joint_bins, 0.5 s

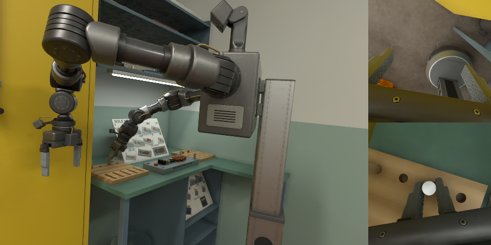R joints 79 16 -113 61 -37 -13 -58, 725 -165 58, 49 12 -86, 24 -97 0, 20. L joints 102 45 -119 99 -68 5 143, 519 362 170, 0 0 -100, 0 -100 0, 110. Torso joints 868. Base. Camera -79 934 409, 32 -94 -9, -94 -33 8

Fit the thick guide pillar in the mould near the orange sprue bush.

145 137 127 153 116 125 142 0 129 128 128 128 127 129 128 255 126 128 128 128
